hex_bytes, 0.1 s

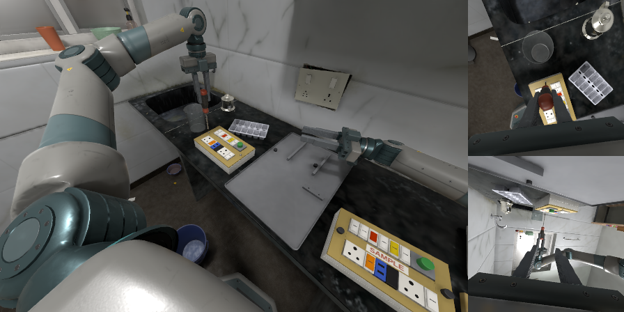R 262 351 463, -92 0 40, -40 1 -92, 46. L -133 311 666, 0 100 0, 84 0 55, 30. Base. Camera 1387, 0 71 70, 100 0 0

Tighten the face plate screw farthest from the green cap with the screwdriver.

800800800800800800A3C8027F87FA8017F7584D8A800800800
